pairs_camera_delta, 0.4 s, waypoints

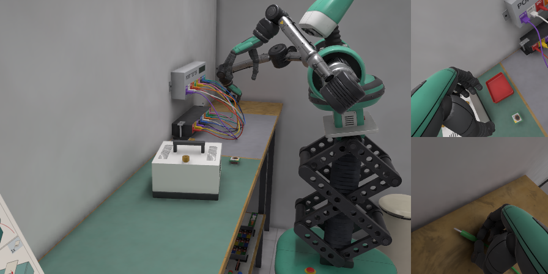R 147 -190 2392, -19 84 51, 95 3 30, 0, tips 18 37 106, 19 53 107, 7 44 67, -9 41 60, -21 40 54. L 123 -205 1410, -1 95 30, 98 8 -21, 61, tips 15 -9 125, 21 -85 126, 4 -85 125, -12 -86 122, -27 -87 110. Base. Camera 538, 1 -95 -30

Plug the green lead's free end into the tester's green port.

R: position x=+0 y=-20 z=-7 thumb thumb_x=+0 thumb_y=+2 thumb_z=-1 index index_x=+0 index_y=-3 index_z=-1 middle middle_x=+0 middle_y=+0 middle_z=+0 ring ring_x=+0 ring_y=+0 ring_z=+0 little little_x=+0 little_y=+0 little_z=+0 | L: position x=+0 y=+0 z=+0 grip=+1 thumb thumb_x=+0 thumb_y=+0 thumb_z=+0 index index_x=+0 index_y=+1 index_z=+0 middle middle_x=+0 middle_y=+0 middle_z=+0 ring ring_x=+0 ring_y=+0 ring_z=+0 little little_x=+0 little_y=+0 little_z=+0 | base forward=+0 left=+0 turn_left=+0.0
